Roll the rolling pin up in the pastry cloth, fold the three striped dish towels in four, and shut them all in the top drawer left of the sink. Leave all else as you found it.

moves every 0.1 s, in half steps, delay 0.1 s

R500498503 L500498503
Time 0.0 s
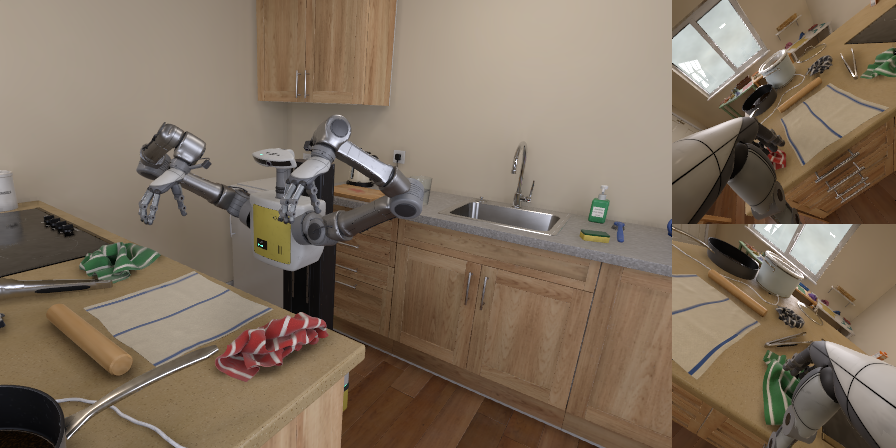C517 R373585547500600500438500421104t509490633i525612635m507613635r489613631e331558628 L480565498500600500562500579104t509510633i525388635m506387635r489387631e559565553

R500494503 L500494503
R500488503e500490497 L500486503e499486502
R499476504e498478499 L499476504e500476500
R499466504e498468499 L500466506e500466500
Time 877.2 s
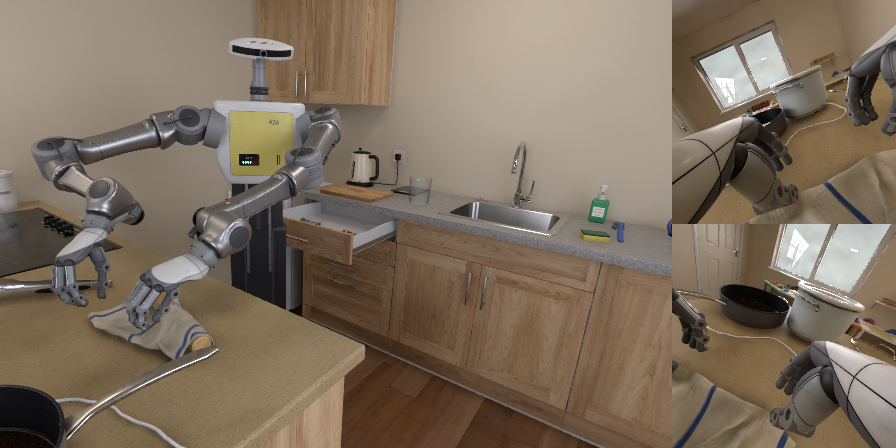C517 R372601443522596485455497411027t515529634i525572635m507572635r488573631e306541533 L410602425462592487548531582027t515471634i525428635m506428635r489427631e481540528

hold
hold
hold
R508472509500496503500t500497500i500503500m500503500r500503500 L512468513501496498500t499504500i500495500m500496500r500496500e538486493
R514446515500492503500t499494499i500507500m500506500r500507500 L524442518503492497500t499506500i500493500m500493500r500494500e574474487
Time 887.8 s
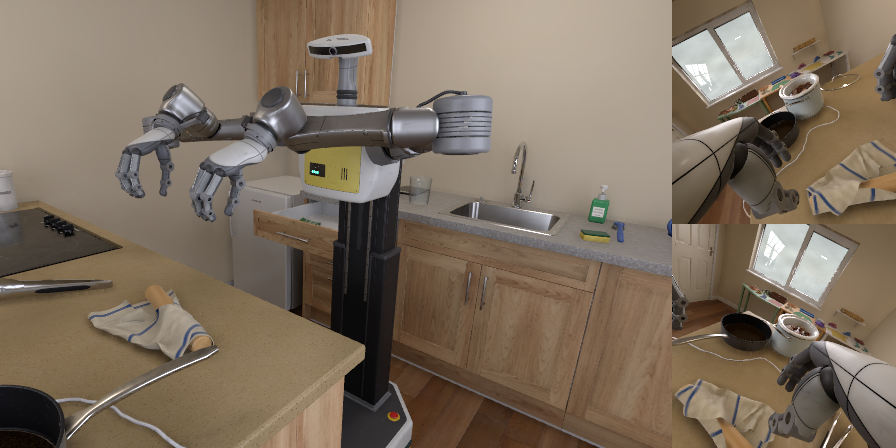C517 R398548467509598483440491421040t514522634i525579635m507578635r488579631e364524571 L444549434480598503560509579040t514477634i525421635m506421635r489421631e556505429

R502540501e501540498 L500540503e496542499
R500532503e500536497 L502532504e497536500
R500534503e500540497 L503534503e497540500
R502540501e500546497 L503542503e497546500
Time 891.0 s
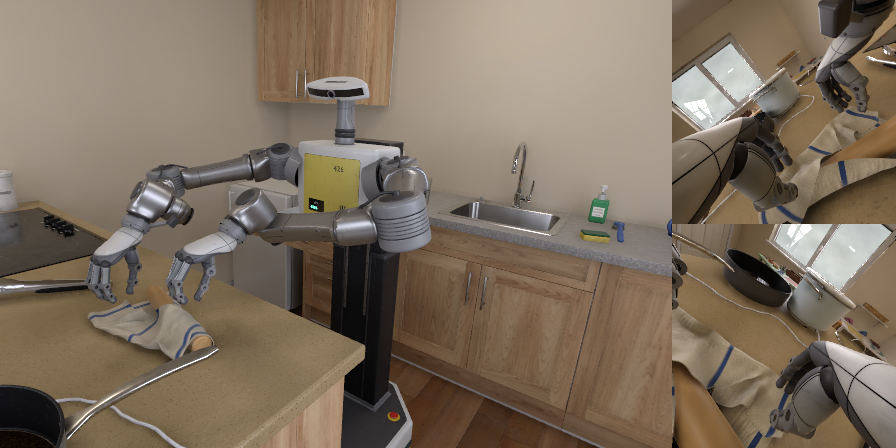C517 R379607458500600499449499414030t515528634i525573635m507573635r488574631e367562566 L424598442481597482571526566025t515470635i525429635m506429636r489428631e533549430

R500518500 L497520503
hold
hold
hold
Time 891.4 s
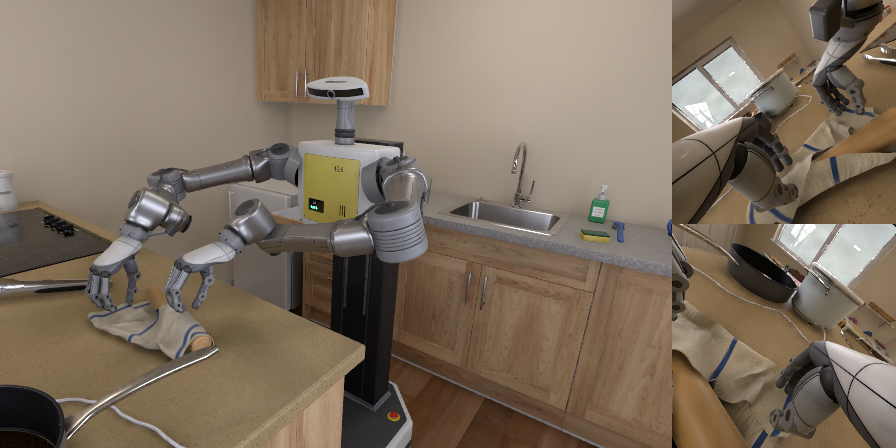C517 R379612457500600500450500413030t515528634i525573635m507573635r488574631e368565566 L423603442480596481571528565025t515470635i525429635m506429636r489428631e532553430

hold
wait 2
L499500502
R502498501
hold
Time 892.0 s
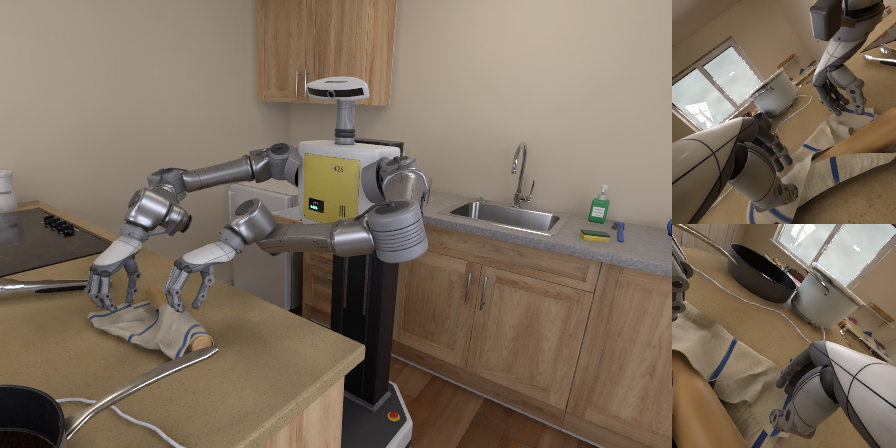C517 R379612457500600500450500413030t515528634i525573635m507573635r488574631e367565566 L423603442479596481571528565025t515470635i525429635m506429636r489428631e532554430

hold
hold
R503506503 L502506501e500502500
R505514504 L500514497e500504500
R503518505 L500518497
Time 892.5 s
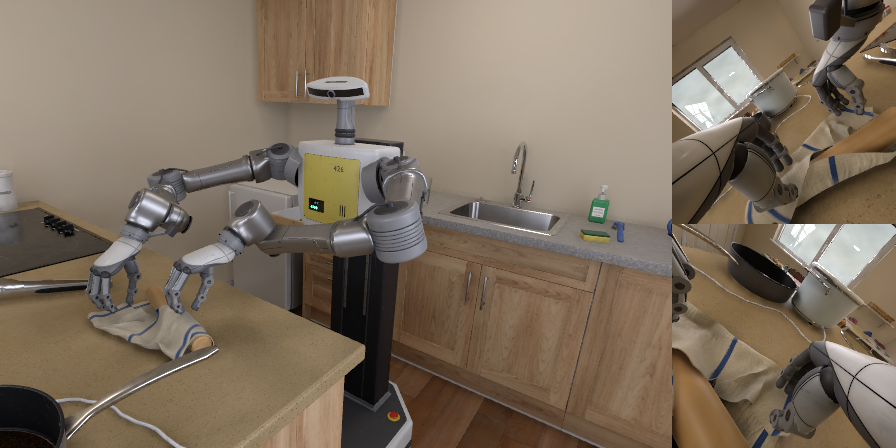C517 R379613457500600500450500413030t515528634i525573635m507573635r488574631e368565566 L423604442479596481571528564025t515470635i525429635m506429636r489428631e532554430

R502516504 L498516499
R503512503 L500510500
R503508503 L502508501
R503506503 L503506500
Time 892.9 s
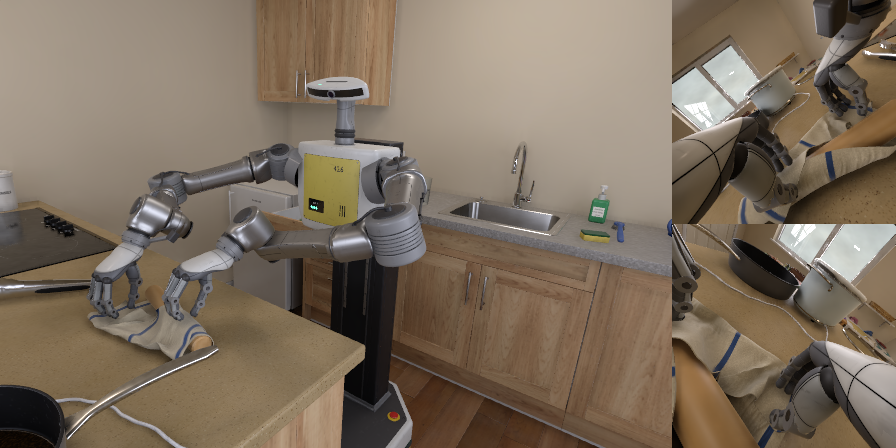C517 R379616458500600500450500413030t515528634i525573635m507573635r488574631e368567567 L422607442480596481571528565025t515470635i525429635m506429636r489428631e532555431

R502504501 L503504500
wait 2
Ri500501500
hold
Rt500501500i500499500m500499500r500499500 L502500501501500498500t500497500i500502500m500503500r500502500
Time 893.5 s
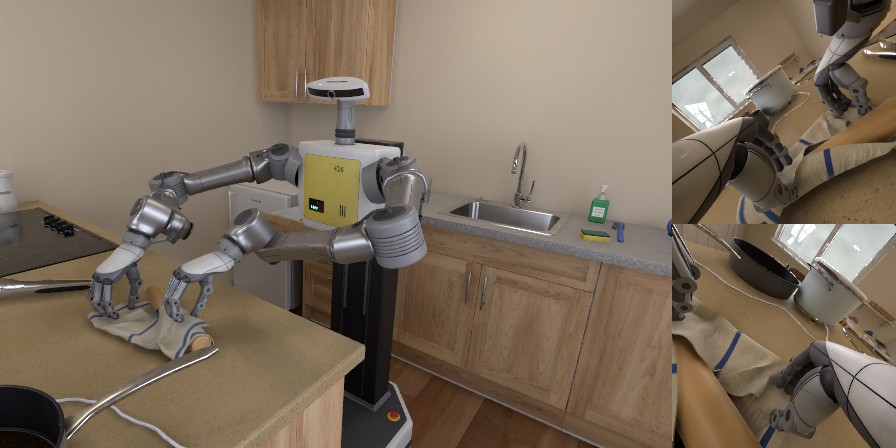C517 R379617458500600500450500413030t515528634i525573635m507573635r488574631e368568567 L422608442479596481571528564026t515470635i525429635m506428636r489428631e532556431

R500502500t501504500i500496500m500496500r500495500 L500498500507500492500t501494500i500505500m500506500r500505500
R500502497 L497496497513500488500t501494500i500505500
R498502496t501504500i500495500m500496500r500495500 L494496495516500485500t501494500i500506500m500501500r500505500
R498502496t501505500i500495500m500495500r500495500 L494496495517500480500t501494500i500506500m500499499r500505500
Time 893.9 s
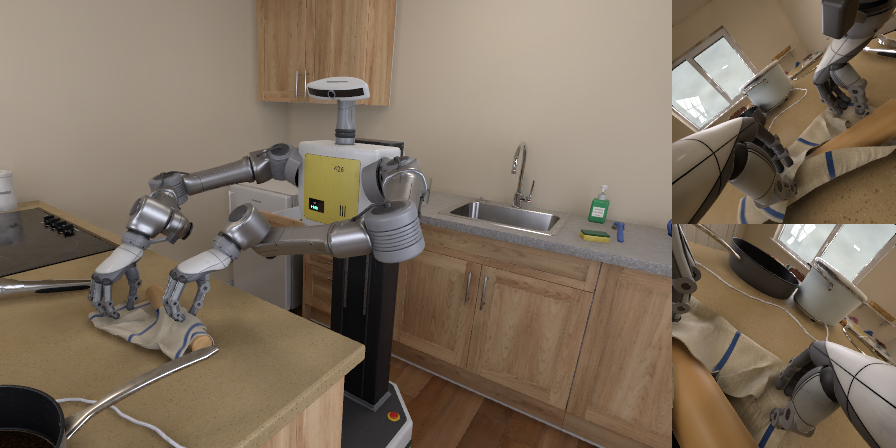C517 R379617457500600500450500413024t515530634i525570635m507570635r488570631e368568567 L422608441485598487573520566018t516466635i525433636m506431636r489433631e531554431

R500502494i500495500r500495500 L492496493518500479500t501493499i500507499r500505500
R498502493t501506500i500495500m500495500r500495500 L492496493520500480500t501493499i500508499r500505500e475462505
R497502495t501506500i500495500m500495500r500495500 L492496493520500480500t501493499i499502499r500505500
R498502496t501506500i500495500m500495500r500495500 L492498493518500479500t501494499r500505500
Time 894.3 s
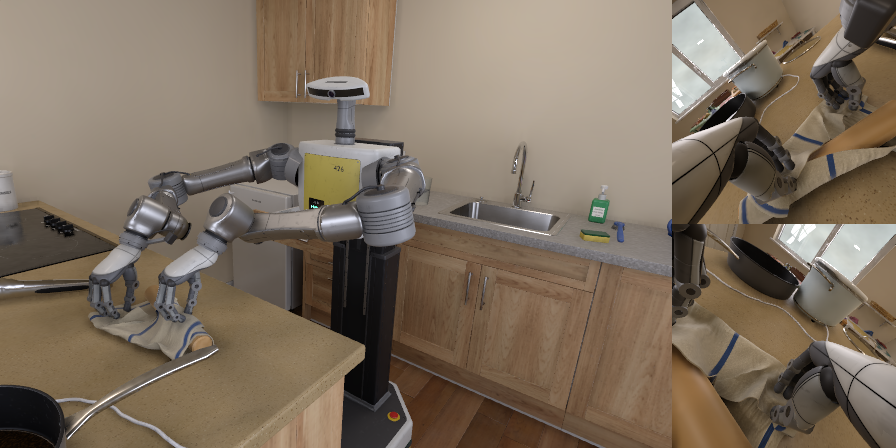C517 R378616456501600500450500413015t516533635i525563635m507564635r489564631e368568566 L421607440500600500574500567011t517461635i526438636m506430635r489439631e526547431

R498502496t501507499i500495500m500495500r500495500 L492498493516500482500t501494500r500505500
R498502496t501508499i500495500m500495500r500495500 L495498493512500486500r500505500
R498502496t501507499i500494500m500495500r500495500 L498498496508500491500t501494500r500506500
R500502497t501506500i500494500m500495500r500495500 Lt501492499
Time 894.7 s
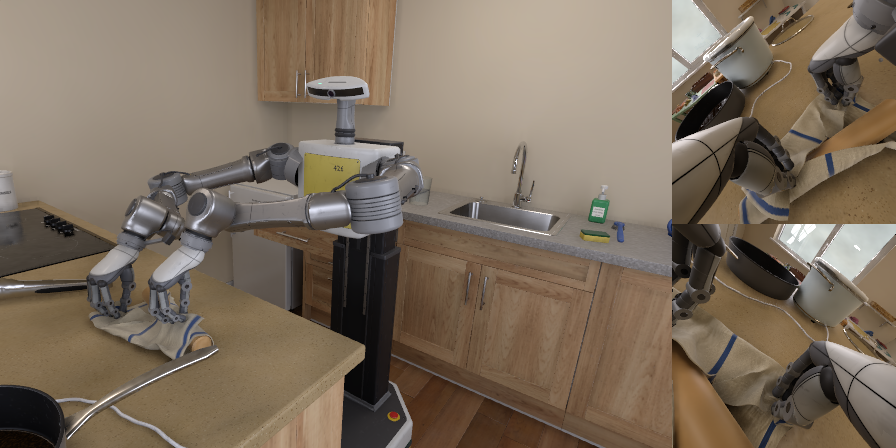C517 R378616455501600500450500413003t516538635i525557636m507558635r489557631e369567565 L420607439512599511573483566008t517457635i525436635m506430635r489445632e521542433

Rt501506500i500494499m500494500r500495500 Lt501488495i499506498m500503499r500493500
Rt501507498i499496499m499498499 L502500501t503478491i499512496m500507498
Rt502520493i497490496m499493497 Lt503472486i498517493m500509497
Rt504530488i495484493m499490495 Lt503474488r500498500
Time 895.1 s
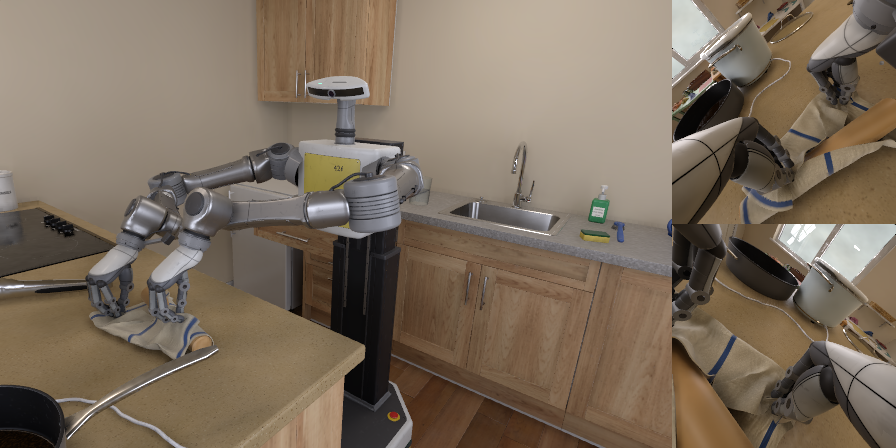C517 R377616455500600500450500413000t517539635i525553636m507555636r489552631e369567564 L419606439513598512573482566000t518450634i525437635m506434634r489440632e520541433

Rt504534486i495483492m499489495 Lt503475488i497517494
Rt504533486 Lt503476488
Rt504533486 Lt503476488
Rt504532486 Lt503475488
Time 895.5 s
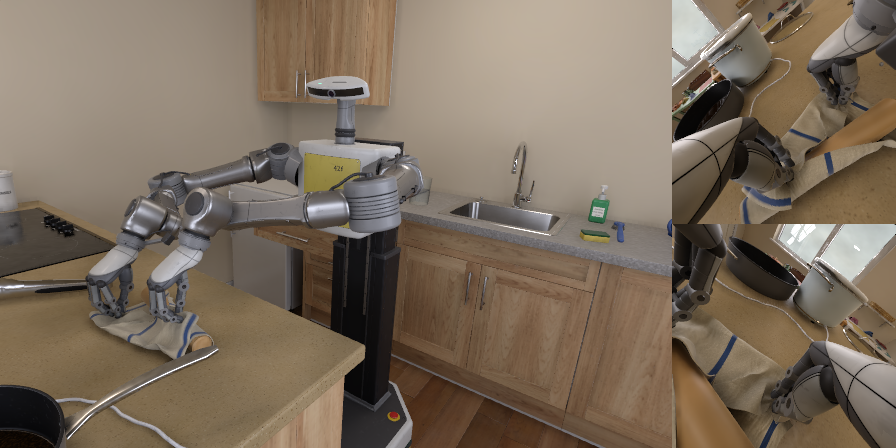C517 R377616455500600500450500413000t517541635i526553635m506554636r489551631e369567564 L419606439513598512573482566000t519449633i526436636m507436633r489440632e520541433

Rt504532486 Lt503475488r500501500
R500498500t504532486 L500496497499500502500t503475488
R500492500t504532486 L500490494497498503500t503475488i496518493
R500486500t504532486 L498486493496498505500t503475488
R500482500t504532486 L500486494496498505500t503475488
R501482498t504532486 L500486494497498503500t503475488m500504499
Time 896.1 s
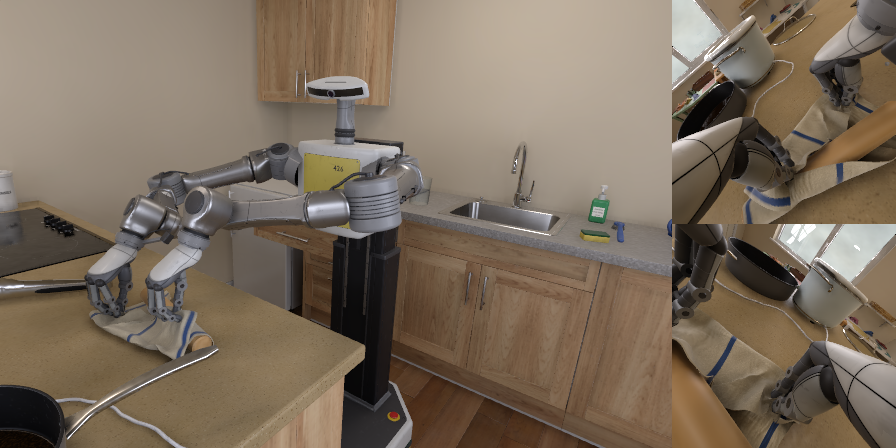C517 R377615454500600500450500413000t517541635i526553635m506553636r489551631e369567564 L419605438511599510573485567000t519449633i525436636m507436634r489441632e520541433

R501484498t504532486 L500486494497498503500t503475488
R500484500t504532486 L498486493496498505500t503475488
R500484500t504531486 L500488494496498505500t503475487m499505498
Rt504531486 L500492497t503475487i497519492r500501500
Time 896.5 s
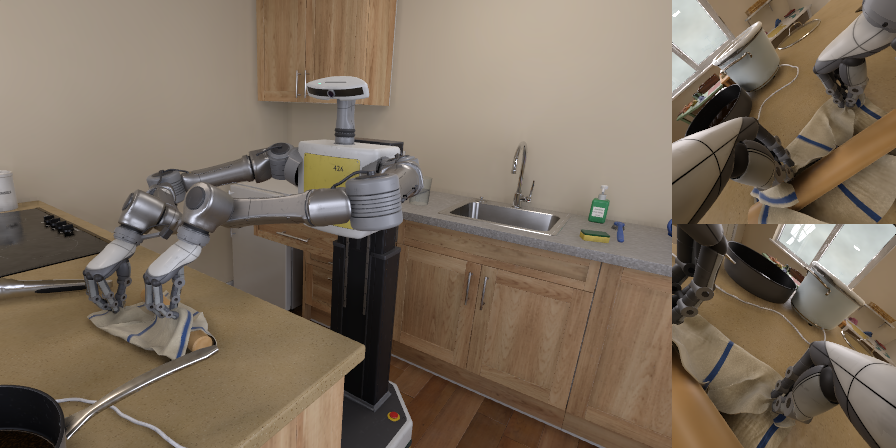C517 R377612454500600500450500413000t517541635i526553635m506553636r489551631e369565564 L418603436509599508572488568000t519448634i525436636m507436634r489441632e521540433

R502496501t504531486 L502496501t503475487
Rt504531486 Lt503475487
Rt504531486 Lt503475487
Rt504531486 Lt503475488i496519493
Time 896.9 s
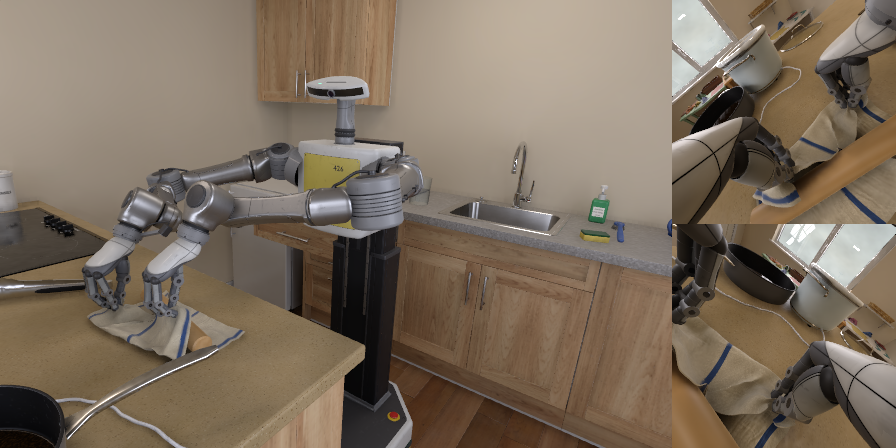C517 R377611454500600500450500413000t517541635i526553635m506553636r489551631e368564564 L418602436508599507572489569000t519448633i526436636m506436634r489441632e521540433

Rt504531486 Lt503475488
Rt504531486 Lt503475487
Rt504531486 Lt503475487
Rt504531486 Lt503475487
Rt504531486 Lt503475487
Rt504531486 Lt503475487
Rt504531486 Lt503475487
Rt504531486 Lt503475487
Rt504531486 Lt503475487
Rt504531486 Lt503475487
Rt504531486 Lt503475487
Rt504531486 Lt503475487
Rt504531486 Lt503475487
Rt504531486 Lt503475487
Rt504531486 Lt503475487
Rt504531486 Lt503475487
Rt504531486 Lt503475487
Rt504531486 Lt503475487
Rt504531486 Lt503475487
Rt504531486 Lt503475487
Rt504531486 Lt503475487
Rt504531486 Lt503475487
Rt504531486 Lt503475487
Rt504531486 Lt503475487
Rt504531486 Lt503475487
Rt504531486 Lt503475487
Rt504531486 Lt503475487
Rt504531486 Lt503475487
Rt504531486 Lt503475487
Rt504531486 Lt503475487
Rt504531486 Lt503475487
Rt504531486 Lt503475487
Rt504531486 Lt503475487
Rt504531486 Lt503475487
Rt504531486 Lt503475487
Rt504531486 Lt503475487
Rt504531486 Lt503475487
Rt504531486 Lt503475487
Rt504531486 Lt503475487
Rt504531486 Lt503475487
Rt504531486 Lt503475487
Rt504531486 Lt503475487
Rt504531486 Lt503475487
Rt504531486 Lt503475487
Rt504531486 Lt503475487
Rt504531486 Lt503475487
Rt504531486 Lt503475487
Rt504531486 Lt503475487
Rt504531486 Lt503475487
Rt504531486 Lt503475487
Rt504531486 Lt503475487
Rt504531486 Lt503475487
Rt504531486 Lt503475487
Rt504531486 Lt503475487
Rt504531486 Lt503475487
R500494500t504531486 L500496497500498500500t503475487
R497490495500502500500t504531486 L498494487t503475487
R494486492502504501500t504531486 L494490479499498502500t503475487
R494486489503504500500t504531486 L493490475499496502500t503475487
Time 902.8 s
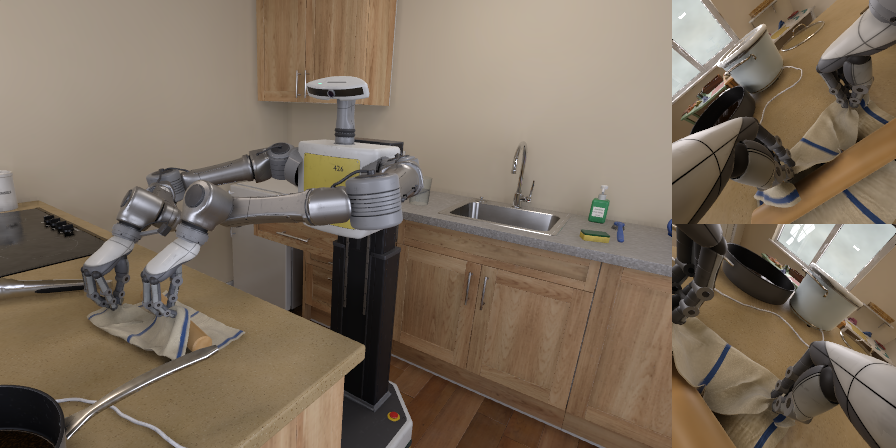C517 R376610453501600500450500413000t517541635i526553635m506553636r489551631e369564563 L417601435508599508571489569000t519448633i527436636m506436634r489442632e521540433

R492486488t504531486 L493492475499496502500t503475487
R492488488500502500500t504531486 L494492474497496503500t503475487e489496504
R494490489500504500500t504531486e506492481 L495494475t503475487
R494492489501504498500t504531486e506488481 L495496475499498502500t503475487
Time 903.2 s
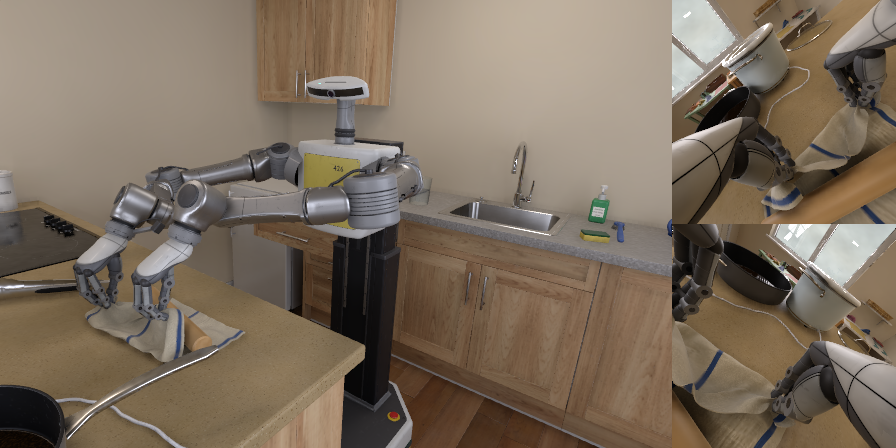C517 R374608451501600501448502415000t517541635i526553635m506553636r489551631e369562560 L415600429507600507569490571000t519448633i527436636m506436634r489442632e519539433

R492494488t504531486 L495500475499496502500t503475487
R489496488503502500500t504531486 L497500473t503475487
R491496489503502500500t504531486 L497502473497496500500t503475487
R492496488501502498500t504531486 L497502473499496502500t503475487
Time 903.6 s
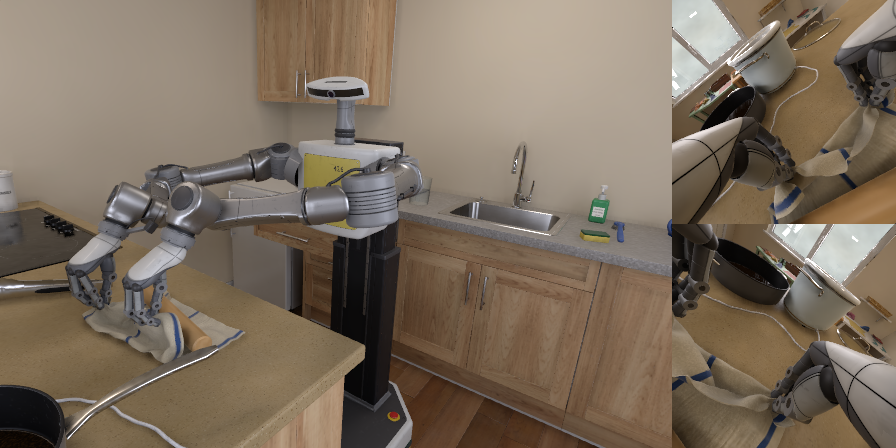C517 R372607448502600503446503416000t517541635i526553635m506553636r489551631e370560557 L414600423506600506568491573000t519448633i527436636m506436634r489442632e519539434

R492496488501504498500t504531486 L495502475499496502500t503475487
R492496488t504531486 L495502475499496502500t503475487
R491498489500502500500t504531486 L497504476499496502500t503475487
R489502488500502500500t504531486 L497506476499496502500t503475487
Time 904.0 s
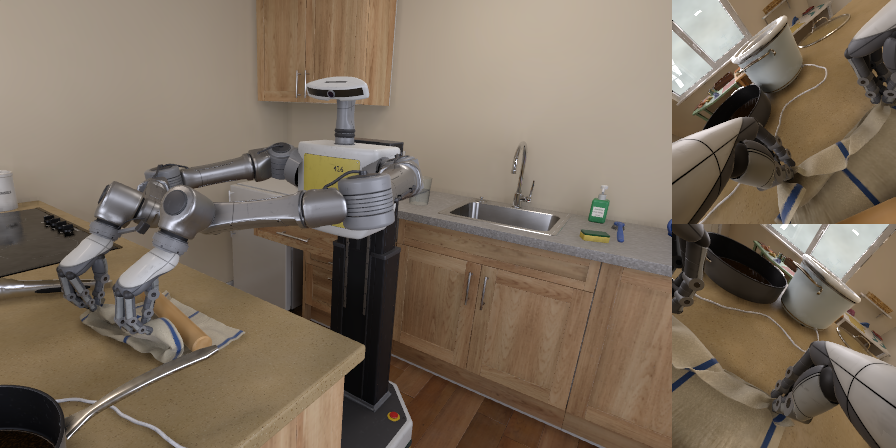C517 R369607445503600504444505417000t517541635i526553635m506553636r489551631e372560554 L412601417505600506566492575000t519448633i527436636m506436634r489442632e517540434

R491502487500502500500t504531486 L494506476499496502500t503475487
R491504487502504501500t504531486 L494510476499496502500t503475487
R491504489t504531486 L494512479500496500500t503475487
R491506489500502500500t504531486 L494514479498496499500t503475487
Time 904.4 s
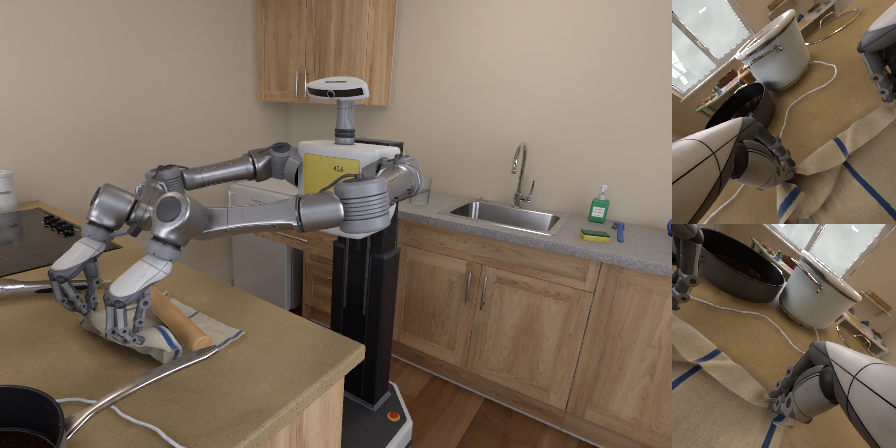C517 R367608442503600505443506418000t517541635i526553635m506553636r489551631e373560551 L410603412504600506564493577000t519448633i527436636m506436634r489442632e515542435

R491508489501502498500t504531486 L494514479t503475487
R491508489t504531486 L493514481499498502500t503475487
R492506488500502500500t504531486 L496514480t503475487
R494508489499504502500t504531486 L496514480499498502500t503475487
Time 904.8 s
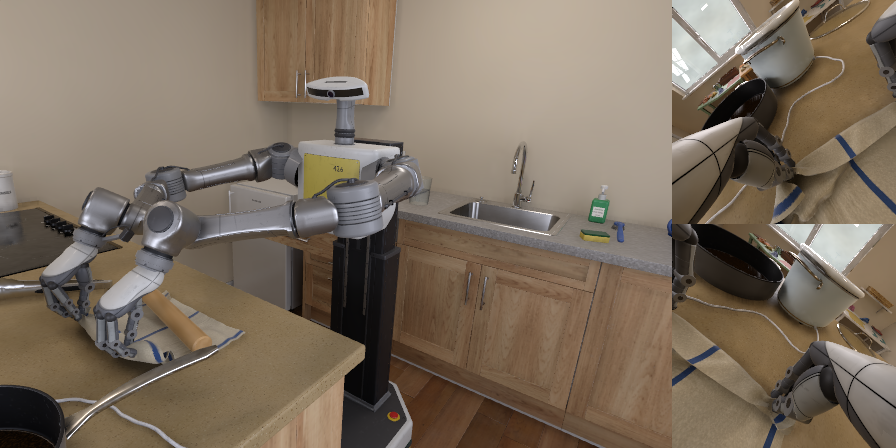C517 R364610439504600506442507419000t517541635i526553635m506553636r489551631e375560547 L409606407505600506562493578000t519448633i527436636m506436634r489442632e512545436

R492508491499504502500t504531486 L494514482t503475487
R491510492t504531486 L493516483t503475487
R491512492500502500500t504531486 L493518483t503475487
R494512492500504500500t504531486 L493518483t503475487e471512512
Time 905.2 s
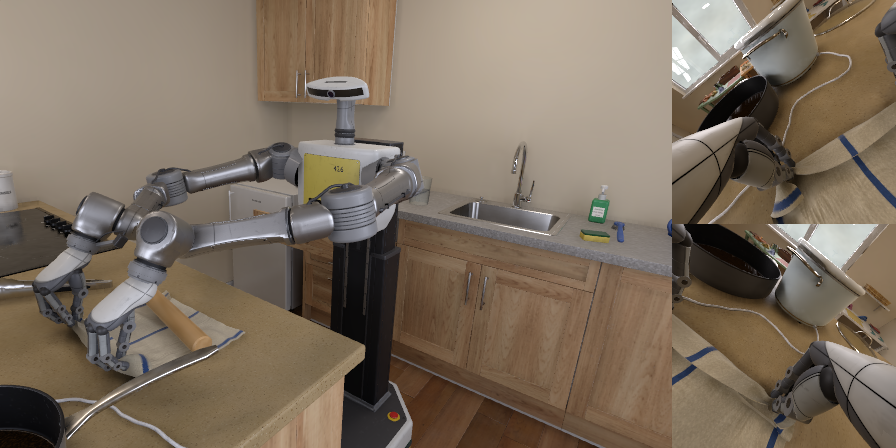C517 R362612437504600506440507420000t517541635i526553635m506553636r489551631e377561545 L407610402504600506561493579000t519448633i527436636m506436634r489442632e509548438

R495510493t504531486 L496516486t503475487
Rt504531486 Lt503475487
Rt504531486 Lt503476487
Rt504531486 Lt503476487
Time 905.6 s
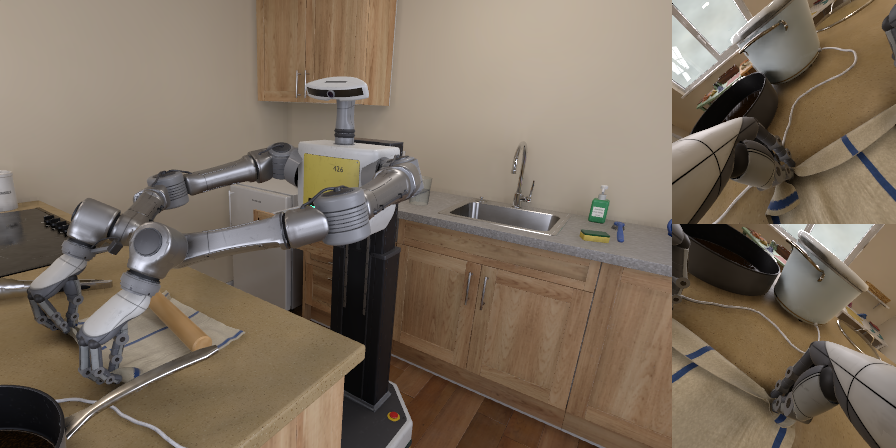C517 R361615435505600506439507421000t517542635i526553635m506553636r489551631e379562543 L405614399504600506561493579000t519448633i527436636m506437634r489442632e506549439

Rt504531486 Lt503476488
Rt504531486 Lt503476488
Rt504531486 Lt503476488
R498498499t504531486 L498498499501500498500t503476488
R493498496t504531486 L497498495t503476488
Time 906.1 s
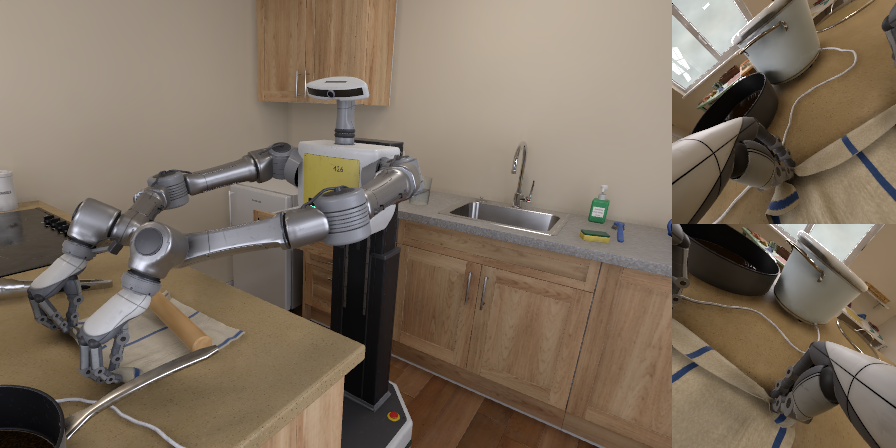C517 R361615435504600506439507421000t517542635i526553635m506553636r489551631e379562543 L405614399504600505561493579000t519448633i527436636m506437634r489442632e506549439

R490498496501500498500t504531486 L495498493501500498500t503476488
R491500495t504531486 L495498493t503476488
R490500494503500500500t504531486 L495498493501500498500t503476488
R490498494503500500500t504531486 L497498495t503476488
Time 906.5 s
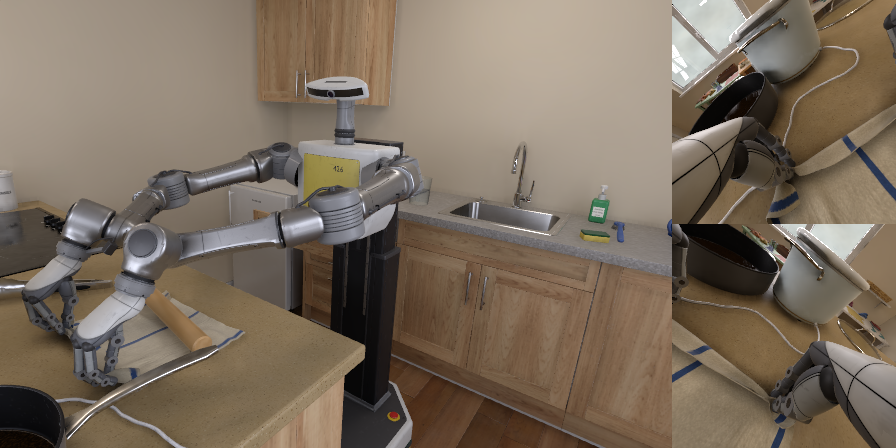C517 R359615434505600506439508421000t517542635i526553635m506553636r489551631e380562541 L404614398505600507561492579000t519448633i527436636m506437634r489442632e503550441

R491498495t504531486 L497498492501500498500t503476488
R490498496501500498500t504531486 L497498492t503476488
Rt504531486 Lt502476488
R499498502t504531486 Lt502476488
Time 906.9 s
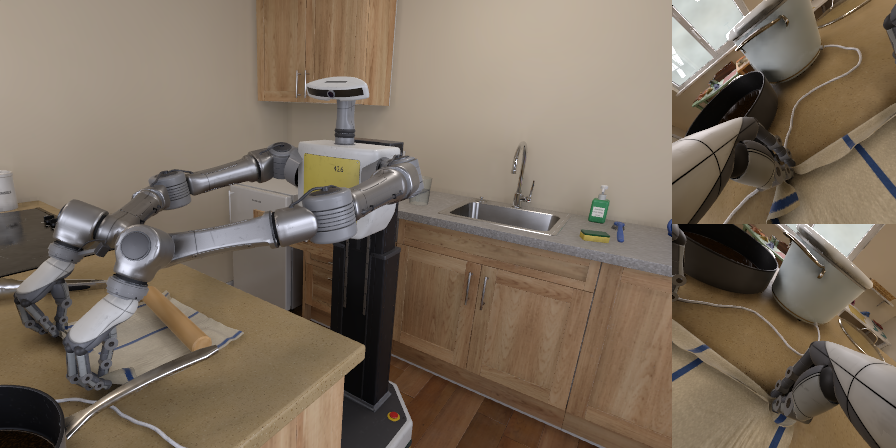C517 R356615432506599508439510421000t517541635i526553635m506553636r489551631e382561537 L402614396506599508562490578000t519447633i527436636m506437634r489442632e499550443

Rt504531486 Lt502476488
Rt504531486 Lt502476488
Rt504531486 Lt502476488
Rt504531486 Lt502476488
R499498502t503525489i496487494m500495496r500503500 L501498498t501483492i495516494m500503499r500499500
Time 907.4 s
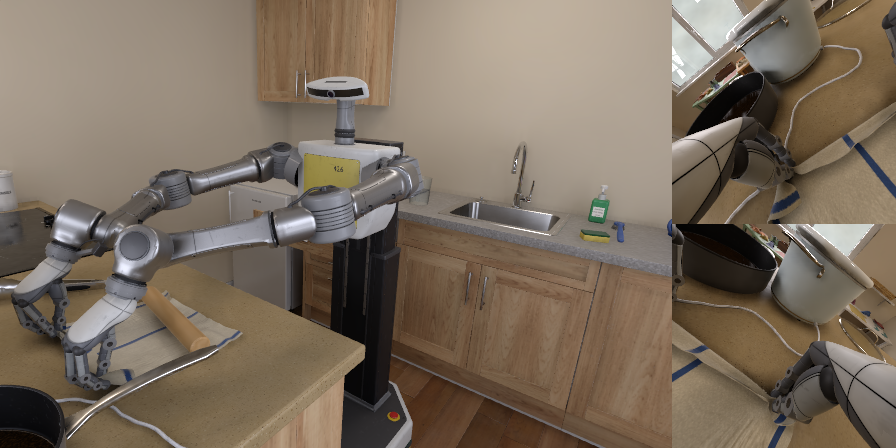C517 R356615432507599508439510421000t517541635i526553635m506553636r489551631e383561537 L402614396506599508562490578000t519447633i527436636m506437634r489442632e499550443

R497498497t501510495i498500498m501504498r500509500 L500498497t499500498i497507497m501500500r500495500
R495498496499500502500t499496499i499509500m501511500r500514501 L498496499t497515501i498500499m501497501r500492500
R495498496t499492500i498513500m501511500r500508499 L498498499499500502500t497517501i499498499
R495498496499500502500t498490501i499511500m500509501r500507500 L497498500497500503500t497516501i499496500m500497501
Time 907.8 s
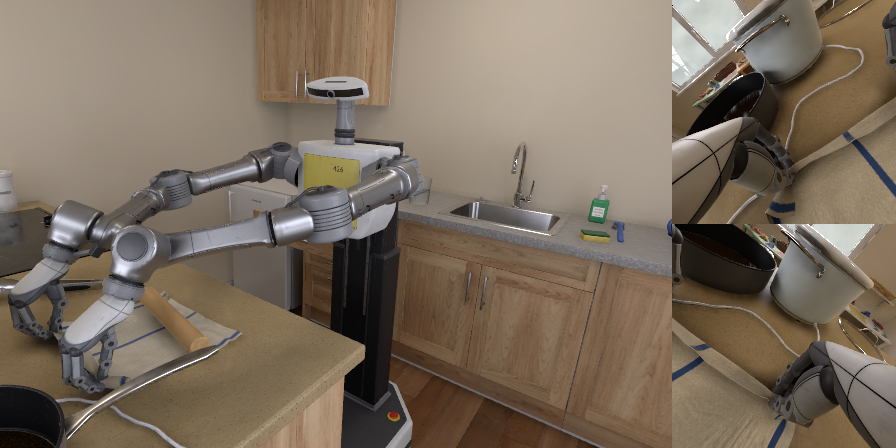C517 R355615431506600508439510421003t517541633i525559635m506561635r489562632e383561536 L401614395506599508561490578003t518456633i525437635m507435634r489435631e498550444

R497498495497500503500t499495501i499506500m500504500 L497498500t499507501m500499501
R498498493t500499500i500501500m500501500 L497496500t500501500i500499500
R498498493i500499500 L497496500499500502500
R497498495499500502500 L497498497
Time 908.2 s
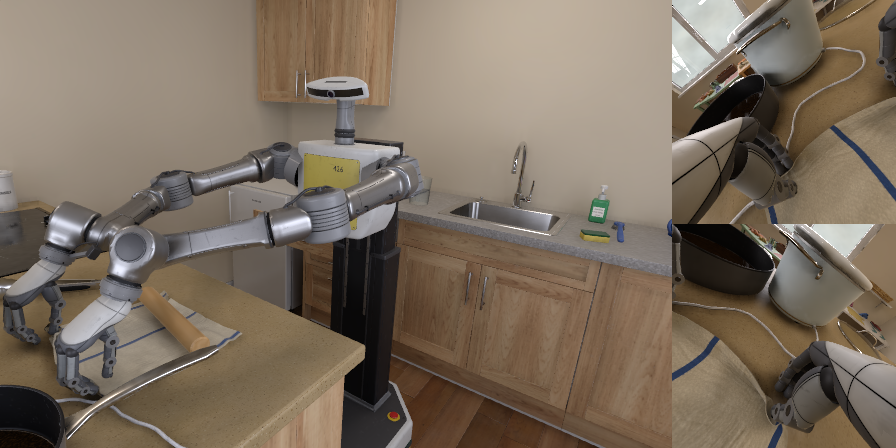C517 R353615429505600507439508421017t516534634i525567635m507567635r488567631e385561534 L400614394505600507562491578016t516466634i525433635m507433635r489433632e497551445

R498498496i500499500 L498498499497500500500
R498498499 L499498502
R502498501497500500500 L502498504499500502500
hold
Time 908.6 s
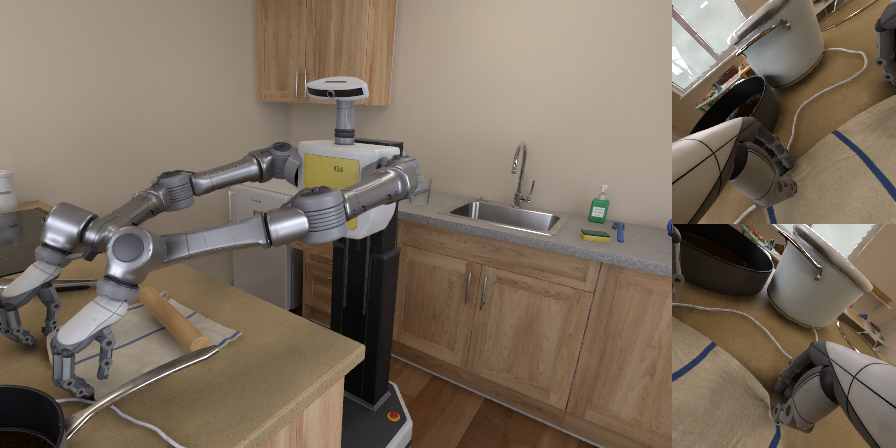C517 R352615427505600506439508421016t516535634i525566635m507567635r488567631e386561532 L399614393505600506562493578015t516465634i525434635m507434636r489433632e495551446

hold
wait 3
R505496504 L505496504
L506496505
R503498505
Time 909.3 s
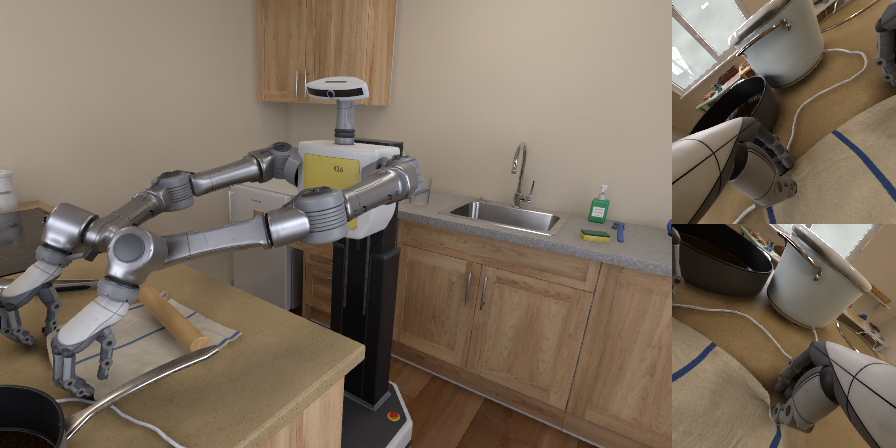C517 R352616427505600505439507421016t516535634i525566635m507567635r488567631e386561533 L399614394504600506562493578015t516465634i525434635m507434636r489433632e496551445

hold
hold
R503496503
R503492503 L502494504
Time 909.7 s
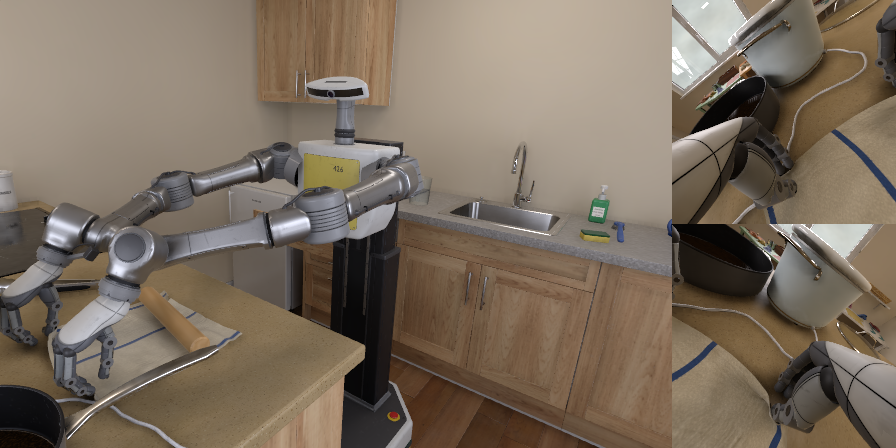C517 R353616428505600505439507421016t516535634i525566635m507567635r488567631e386561533 L399614394504600506562493579015t516465634i525434635m507434636r489433632e496551445

R502484501497500503500 L503484505496500502500
R502476501495500506500 L503476505493500505500
R502472501493500505500 L506472505495500506500
R505472504493500505500e493492505 L506472505495500506500
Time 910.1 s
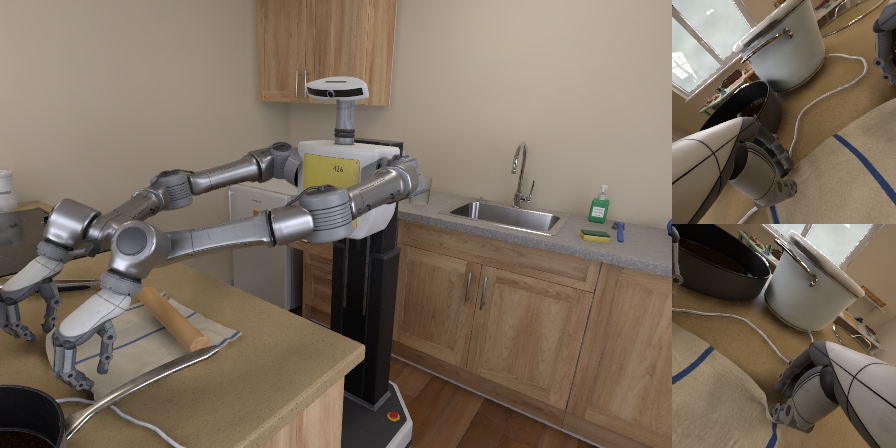C517 R352612427502600503439504421016t516535634i525566635m507567635r488567631e384561534 L399611394502600502562497579015t516465634i525434635m507434636r489433632e498550444

R506472505493500502500e490486505 L506472505495500506500
R509468508494500500500e491488511 L511472509498500506500
R517466514494500500500 L518470513501500508500e527482484
R526466522494500500500 L525468517501500508500e535486480
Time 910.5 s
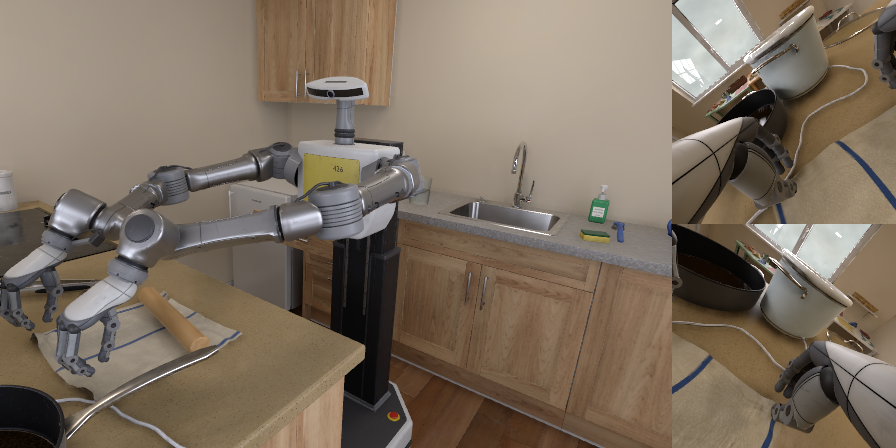C517 R353606428500600498438499421016t516535634i525566635m507567635r488567631e381558538 L400605395498600500562502579015t516465634i525434635m507434636r489433632e503547440

R536464526496500499500 L530466521501500508500e540486479
R542462531496500499500 L534468524501500508500e547490477
R547460535494500498500 L539466528501500508500
R542466534 L536474526502500507500
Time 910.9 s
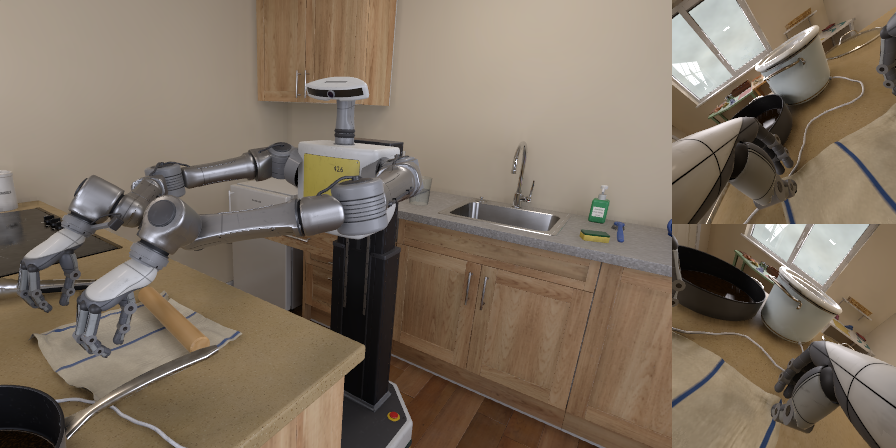C517 R361599433500600494438495421016t516535634i525566635m507567635r488567631e376557546 L406598399491600499561506579015t516465634i525434635m507434636r489433632e514543435

R526480519 L519484514
L506496505
hold
hold
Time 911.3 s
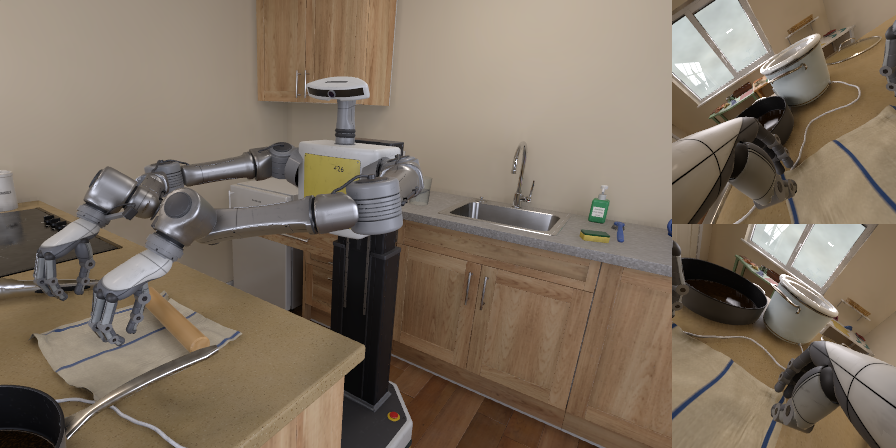C517 R365595436501600493438495421016t516535634i525566635m507567635r488567631e373556550 L409595402489599500561507579015t516465634i525434635m507434636r489433632e521542433

hold
hold
L502494501
hold
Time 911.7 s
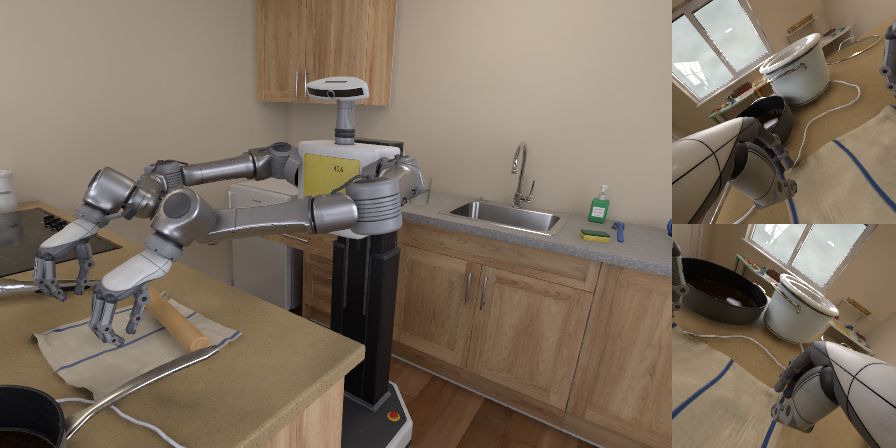C517 R365595436501600493438495421016t516535634i525566635m507567635r488567631e373556550 L409595402489599500561507579015t516465634i525434635m507434636r489433632e521542433

R502498501 L502498501
hold
hold
R529492509t500499500i500502500m500501500r500501500 L529486509502500501500t500501500i500499500m500499500r500498500
R557486517502504501500t499495500i500505500m500505500r500505500 L554476517503500505500t499505500i500495500m500495500r500495500
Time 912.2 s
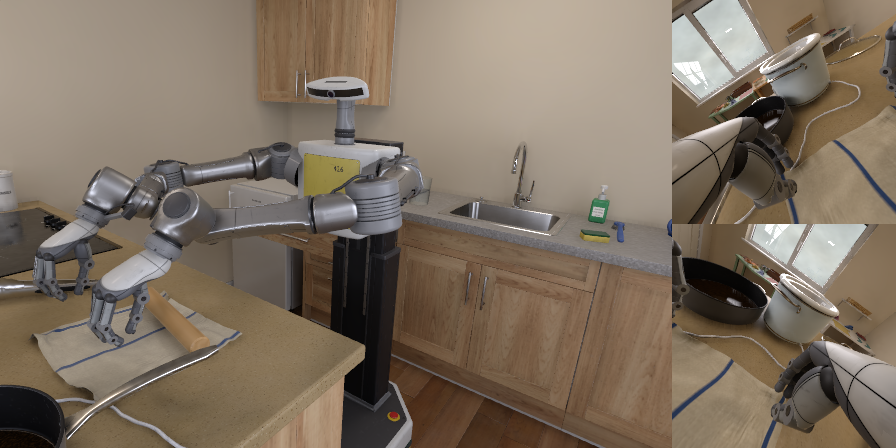C517 R365595436501600493438495421016t516535634i525566635m507567635r488567631e373556550 L409595402489599500561507579015t516465634i525434635m507434636r489433632e521542433

R568486519504506501500t499492500i500508500m500508500r500508500 L565472522505502507500t499508500i500492500m500492500r500492500
R569488518504504501500t498490500i500510500m500510500r500510500 L564476524506502505500t498510500i500490500m500490500r500490500
R564494515504504501500t498489500i500511500m500510500r500511500 L561482524506500505500e563490491
R559496517504504501500t498489500i500511500m500511500r500511500 L557484526506500505500i500496500m500496500e561488494
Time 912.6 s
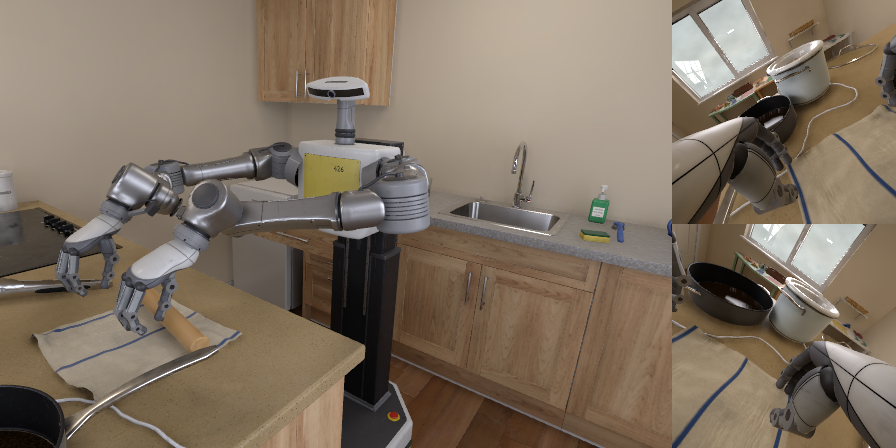C517 R378593440500600495436496423032t515527634i525574635m507575635r488575632e373556549 L421590406485599503561507579031t515473634i525426635m507426635r489425632e535540430

R558496516506504500500t498489500i500511500m500511500r500511500 L556486530506502505500e561490497
R558498516506504500500e511498481 L556490533506502505500t500501500
R555498516504506501500 L556494533505504504500
R552500513503506500500 L554498536506506502500
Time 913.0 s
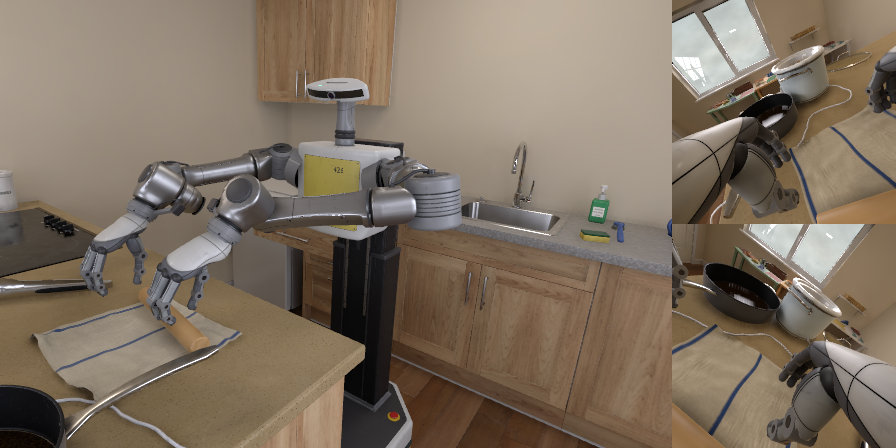C517 R390593443499600498434498425058t513514634i525588635m507588635r488589632e375556547 L433588411480598506561508579039t514477634i525422635m507422636r489421632e549538429

R550510512503506500500 L553502540506508500500
R548514512503506500500 L551502539506510500500
R546520514501506498500 L551504542506512500500
R546524514501506498500 L550504543506512500500
